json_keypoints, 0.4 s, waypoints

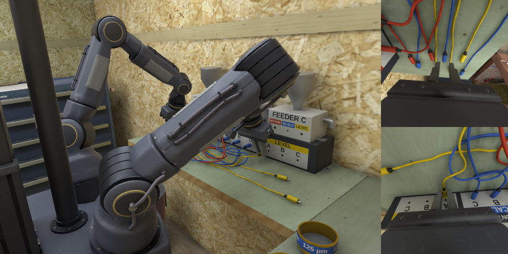R 566 -129 817, 42 0 -91, -1 100 0, 12. L 461 270 827, -3 42 -91, -100 -8 0, 22. Base. Camera -126 -678 1180, 56 77 -30, 80 -60 -5
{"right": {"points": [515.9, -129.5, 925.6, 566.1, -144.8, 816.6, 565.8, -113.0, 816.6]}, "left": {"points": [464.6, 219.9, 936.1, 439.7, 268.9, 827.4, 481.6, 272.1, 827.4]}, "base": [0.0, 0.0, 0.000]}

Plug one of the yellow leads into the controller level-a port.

{"right": {"points": [518.2, -128.7, 925.2, 569.7, -137.7, 816.7, 569.3, -117.7, 816.7]}, "left": {"points": [466.2, 220.4, 930.6, 439.4, 269.2, 821.8, 485.2, 272.7, 821.8]}}
